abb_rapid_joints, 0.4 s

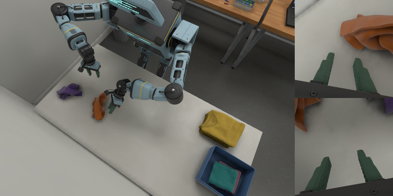R joints 133 48 -107 122 -92 75 -123, 456 -190 904, 13 4 -99, 29 -96 0, 50. L joints 113 25 -102 105 36 -67 46, 594 42 857, 68 -15 -71, -60 -68 -43, 36. Torso joints 381. Base. Camera 797 446 1898, -35 -21 -91, -53 85 1
T_ROB_R: MoveAbsJ [132.6,47.7,-106.5,122.1,-92.2,75.2,-123.0], vmax, fine, tool0;
T_ROB_R: g_MoveTo 50.1;
T_ROB_L: MoveAbsJ [113.4,24.9,-101.9,105.5,35.8,-67.2,46.3], vmax, fine, tool0;
T_ROB_L: g_MoveTo 36.5;
Set_torso [381.1];
Set_base [0.0,0.0,0.0];

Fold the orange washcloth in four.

T_ROB_R: MoveAbsJ [132.5,47.7,-106.6,122.1,-92.4,75.1,-123.0], vmax, fine, tool0;
T_ROB_L: MoveAbsJ [113.5,24.5,-102.6,105.9,33.8,-67.4,46.7], vmax, fine, tool0;
Set_torso [382.1];
Set_base [-0.1,0.1,0.0];
